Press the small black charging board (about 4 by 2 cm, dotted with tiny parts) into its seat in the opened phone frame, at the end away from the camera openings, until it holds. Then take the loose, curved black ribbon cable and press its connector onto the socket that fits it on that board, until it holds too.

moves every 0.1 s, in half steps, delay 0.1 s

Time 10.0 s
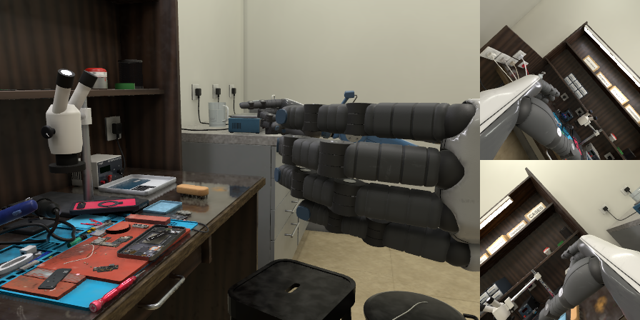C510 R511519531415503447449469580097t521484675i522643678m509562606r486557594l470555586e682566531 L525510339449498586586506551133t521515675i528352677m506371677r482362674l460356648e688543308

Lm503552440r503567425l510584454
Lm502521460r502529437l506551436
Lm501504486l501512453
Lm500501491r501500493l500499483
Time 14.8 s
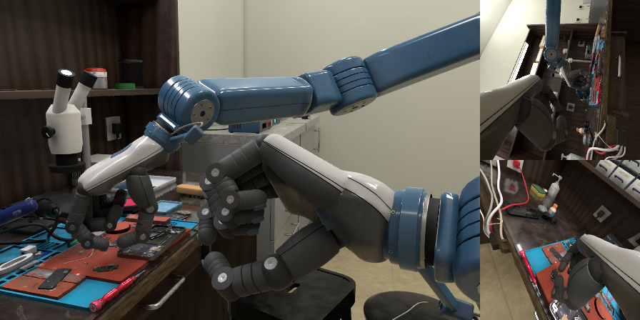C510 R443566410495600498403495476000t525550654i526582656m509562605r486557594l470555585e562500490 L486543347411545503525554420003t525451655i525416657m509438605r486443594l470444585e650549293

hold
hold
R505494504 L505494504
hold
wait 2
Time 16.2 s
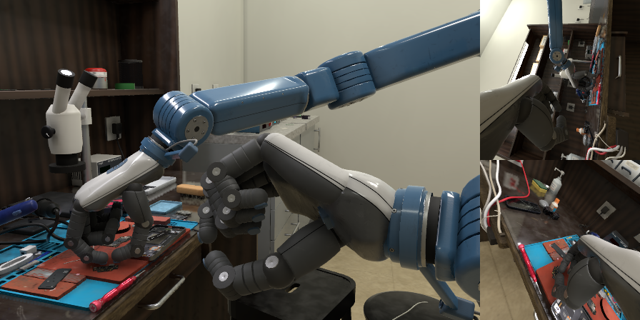C510 R441573411496600499403496475000t525553654i526580656m509561604r486557593l470556584e560496488 L486542347411545503525554420003t525451655i525416657m509438605r486443594l470444585e650549293

R504496501
hold
hold
hold
R502500501
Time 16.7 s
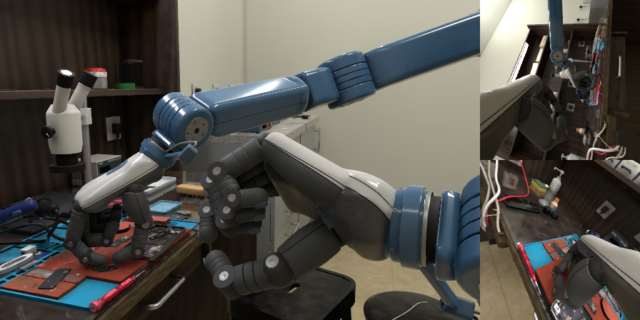C510 R441574411496600499403496475000t525552655i526582657m509561606r486557594l470556584e561497488 L486542347411545503525554420003t525451655i525416657m509438605r486443594l470444585e650549293

R500504500
R501506498
R503510500
Rt500499501
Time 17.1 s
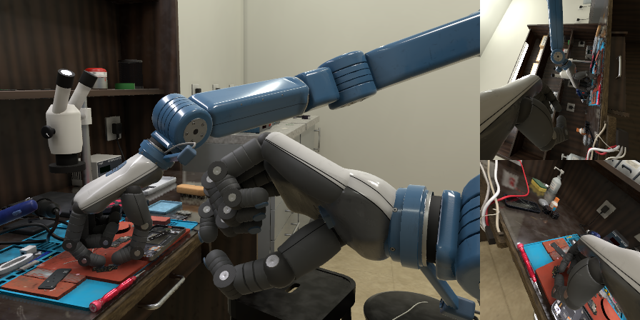C510 R440574411496600499403496475000t524552654i526582657m509561606r486557594l470556584e561497487 L486542347411545503525554420003t525451655i525416657m509438605r486443594l470444585e650549293

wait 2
R504506501t500499502
R504504501
R504502501t500499503
Rt500498503i499500500
Rt500501502i500496500
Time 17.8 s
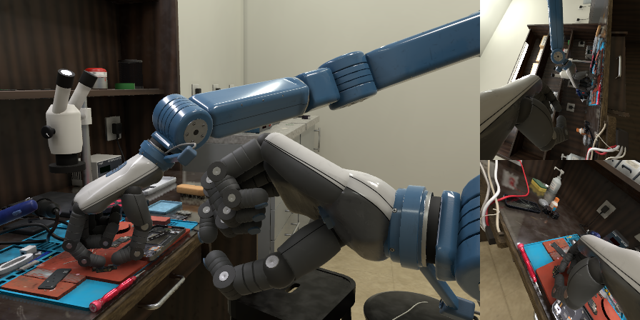C510 R440574411496600499403495475000t524553654i526582657m509562606r486557594l470556584e561497487 L486542347411545503525554420003t525451655i525416657m509438605r486443594l470444585e650549293

R504502501t500503501i501494500
R504500501
R502500501t500503500i500495499
Rt500503501
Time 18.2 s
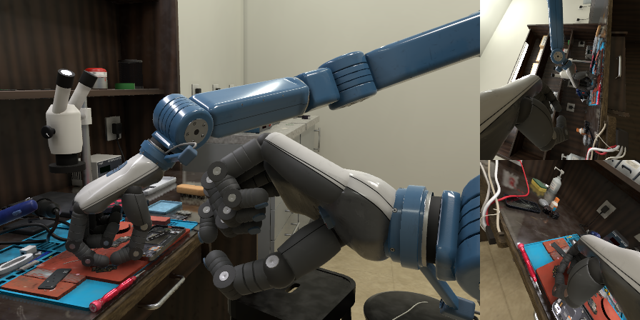C510 R440574411496600499403495475000t524556654i526576657m509562606r486557594l470556584e561497487 L486542347411545503525554420003t525451655i525416657m509438605r486443594l470444585e650549293

Ri500499500
Rt500503501
Rt501500499i501496498m500500499r500500499
Rt501502498i501494497m500500496r500500496l501500497
Rt501504497i501492496m500499495l501501496
R504500501m500500495r500500496
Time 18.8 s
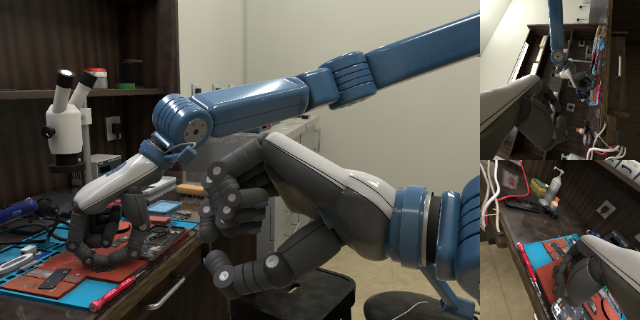C510 R440574411496600499403495475000t525557654i527575657m509562603r486557591l470556582e561497487 L486542347411545503525554420003t525451655i525416657m509438605r486443594l470444585e650549293

Rm500500495r500500496l501501496
R504500501m500500495r500500496
Rm500500496r500501496l500501497
Rm500500496r500501496l500501497
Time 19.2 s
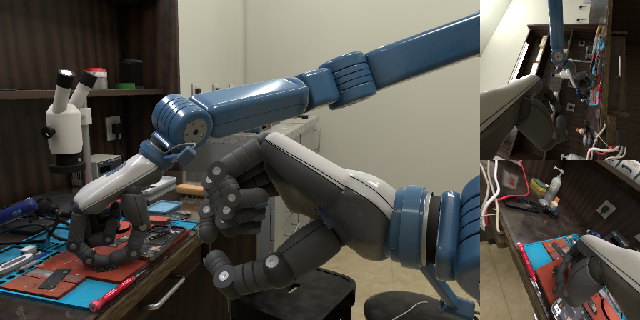C510 R440574411496600499403496475000t525558653i527574657m510561596r486557586l470557578e561497487 L486542347411545503525554420003t525451655i525416657m509438605r486443594l470444585e650549293

Rm500500496r499501496l500501497
Rm500500496r499501496l500501497
R504496501t500504499i501495497m500500499r500500499l500500499
R504494501t500499500i500500499m499500503r500499503l501498503
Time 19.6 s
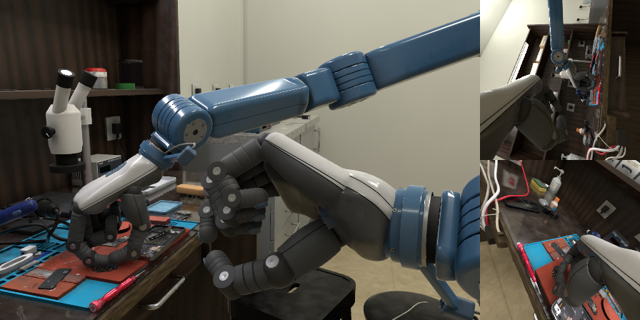C510 R440574411496600499403496475000t525558653i527574657m510562591r486558581l469559574e561497487 L486542347411545503525554420003t525451655i525416657m509438605r486443594l470444585e650549293

R506494499t500496501i500506500m499500510r500499510l501498505
R510492497499502502500t500495501i499507500m500500508r500499508l501498509
R510492497t500496501m500500505
R507494500500502500500m500500503r500500503l500499505
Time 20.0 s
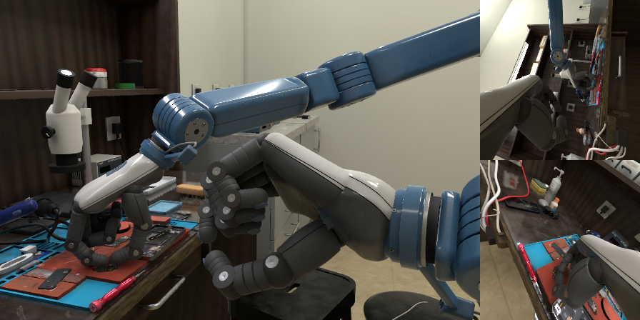C510 R441573411495600498403495476000t525553654i526580657m509561600r486557590l470556582e561497488 L486542347411545503525554420003t525451655i525416657m509438605r486443594l470444585e650549293

Rm500500503r500500503
Rm500500503
Rm500501503
hold
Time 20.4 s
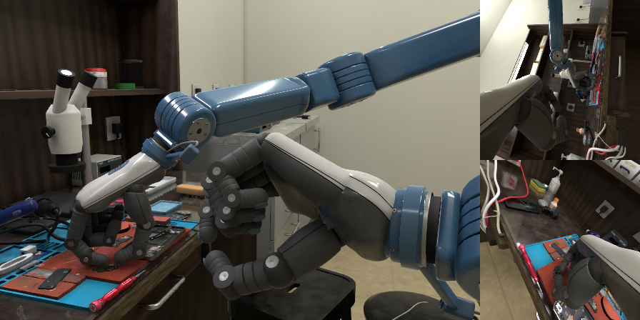C510 R441573411495600498403495477000t524552655i526582657m509561604r486556593l470555585e561497488 L486542347411545503525554420003t525451655i525416657m509438605r486443594l470444585e650549293

Rr500501500
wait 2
R503498502
R503500502
R503502502
R504502501
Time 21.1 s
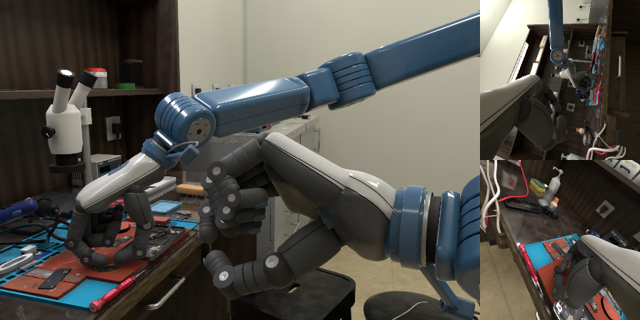C510 R441574411496600498403495477000t524552655i526582657m509562605r486557593l470555585e561497488 L486542347411545503525554420003t525451655i525416657m509438605r486443594l470444585e650549293

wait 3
R503498502
R503500502
hold
R503502502
Rt500503500i500497500
Rt500505500i500496500
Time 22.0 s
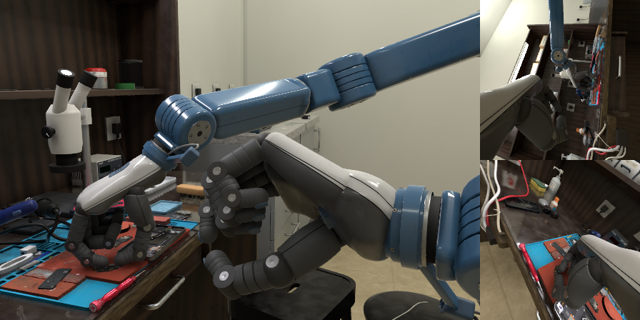C510 R441574411495600498403495477000t524552654i526581656m509562605r486557593l470555585e561498488 L486542347411545503525554420003t525451655i525416657m509438605r486443594l470444585e650549293

hold
Rt500499500i501496501
Rt500500499i500499500
Rt500503498i500498498m500500498r500500498l500501498
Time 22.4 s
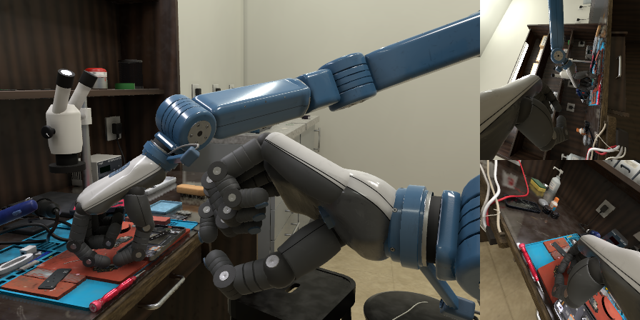C510 R441574411495600498403495477000t524553655i526578656m509562605r486557593l470555585e561498488 L486542347411545503525554420003t525451655i525416657m509438605r486443594l470444585e650549293

Rt500506498i500497498m500499495r500500496l501501496
R504500501t501506498i501496498r500500496
Rm500500495r500500496l501501496
Ri501495498m500500495r500500496l501501496
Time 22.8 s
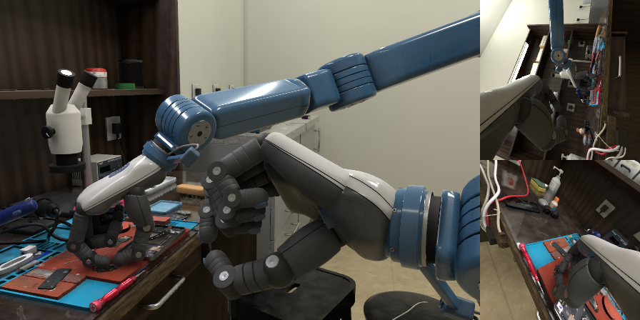C510 R441574411495600498403495477000t524554654i526578656m509561600r486557589l470556581e561498488 L486542347411545503525554420003t525451655i525416657m509438605r486443594l470444585e650549293

Rm500500496r500500496
Rm500500496r499501496l500501497
Rm500500496r499501496l500501497
Rm500500496r500501496l500501497
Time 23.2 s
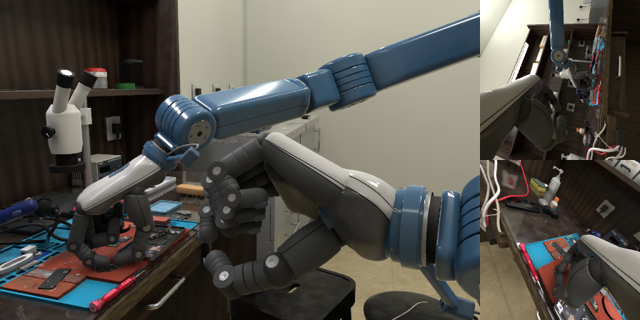C510 R441574411495600498403495477000t524554654i526578656m510561594r486558584l470558576e561498488 L486542347411545503525554420003t525451655i525416657m509438605r486443594l470444585e650549293

Rm500501497r500501497l500501497
R503494502
R503490500m500502498r499502498l500501498
R503484502
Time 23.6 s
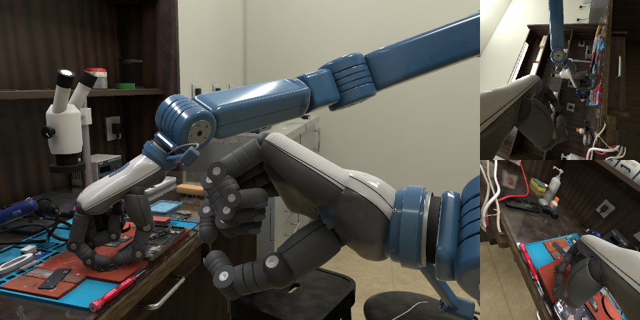C510 R441574411495600498403495477000t524554655i526578656m509563590r486559580l469559573e561497488 L486542347411545503525554420003t525451655i525416657m509438605r486443594l470444585e650549293

R505480506500502500500t500503499i500497499r499502499
R508474519500506500500i500498499m500500502r500500502l501499502
R515466534500512500500m500499503r500500503
R521466551500518500500i501497498l501499502
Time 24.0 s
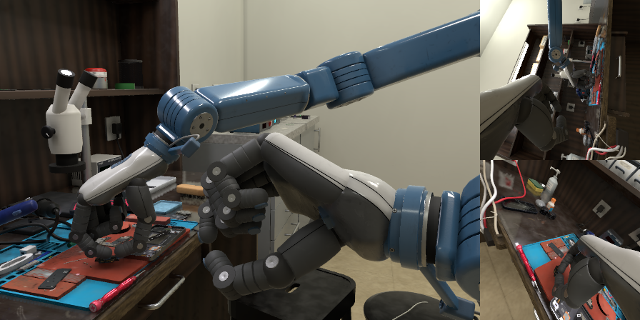C510 R443569414495600499402495481000t524555655i526578657m510563591r486560582l469559574e561496494 L486542347411545503525555420003t525451655i525416657m509438605r486443594l470444585e650549293

R528474566500524500500t501504498i501496498r500501500
R531482576500526497500m500501499r500501498l500500499e509500562
R533488580500526497500t501505497i501495498m500501498e512498564
R533494580500526497500t501506497m500501498r500501498l500501498e512502557
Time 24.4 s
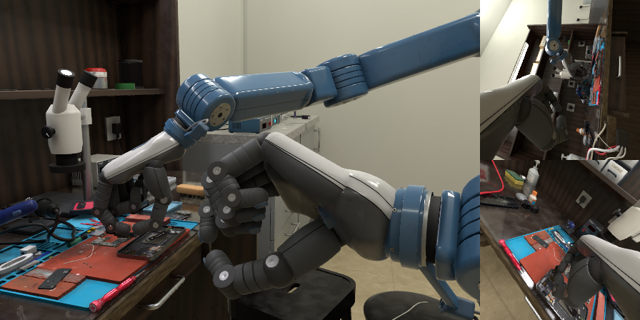C510 R448565429493600499400493499000t525554655i526578656m510563591r486561581l469559574e563496510 L486542347411545503525554420003t525451655i525416657m509438605r486443594l470444585e650549293

R534502578500526497500m500500498e516508552
R532508577502526497500i500494497
R532514577502524497500
R528518569501520496500
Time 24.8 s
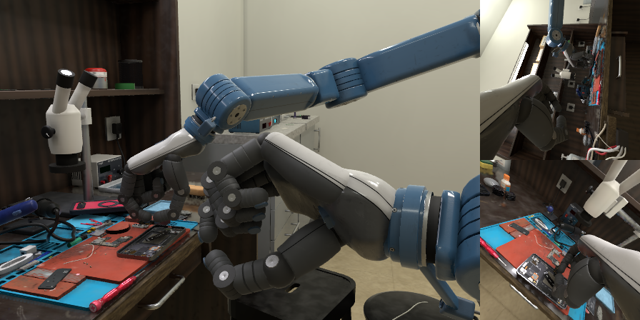C510 R455566445493600499402493518000t525554655i526578657m510563589r486561580l469559572e568499522 L486542347411545503525555420003t525451655i525416657m509438605r486443594l470444585e650549293

R521522556502514497500
R515522536501508498500e506506512
R511518518501504498500e503504502
R506508509501502498500t500505498i501496498
